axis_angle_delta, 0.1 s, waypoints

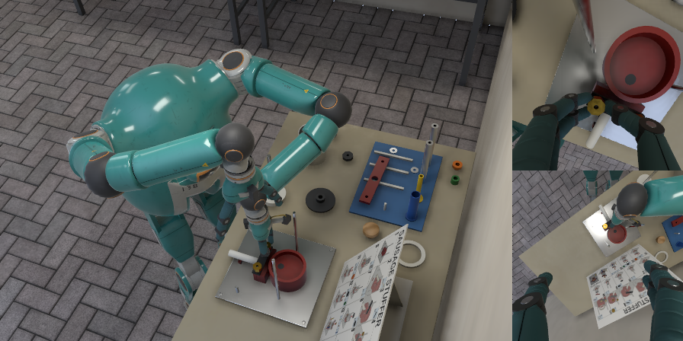R 501 -66 451, 0 0 -100, 0 100 0, 126, tips 0 -75 146, 12 74 147, -12 74 147. L 383 37 79, 4 6 -100, 79 -62 -1, 16, tips 0 17 145, 12 -16 146, -12 -16 146. Base. Camera 1136 -407 1463, -55 33 -77, 60 79 -10

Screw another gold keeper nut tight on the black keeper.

right position: 0.1 0.0 -0.1; rotation: 0.74 -0.67 -0.07 0.3
left position: -0.1 0.0 0.0; rotation: 0.04 0.06 -1.00 55.0; gripper: 0.1; thumb: 0.0 -1.0 -0.4; index: 0.0 0.6 -0.2; middle: 0.0 0.9 -0.3
base: 0.0 0.0 0.0
